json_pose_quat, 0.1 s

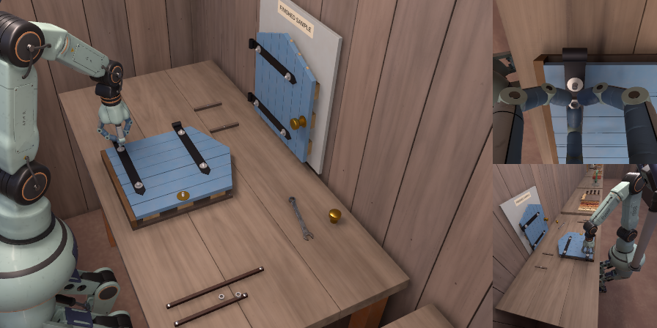R 264 178 87, 0 0 -100, 86 -50 0, 9, tips 0 -13 132, 11 5 132, -11 6 132. Base. Camera 51 -1123 1070, 35 68 -65, 89 -45 2
{"arm": {"position": [0.264, 0.178, 0.087], "rotation": [0.001, 0.867, 0.499, 0.000], "gripper": 0.009, "thumb": [0.000, -0.013, 0.132], "index": [0.011, 0.005, 0.132], "middle": [-0.011, 0.006, 0.132]}, "base": [0.000, 0.000, 0.000]}

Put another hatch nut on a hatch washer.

{"arm": {"rotation": [0.000, 0.867, 0.499, 0.001], "gripper": 0.000, "thumb": [0.000, -0.010, 0.130], "index": [0.010, 0.005, 0.131], "middle": [-0.009, 0.004, 0.131]}}
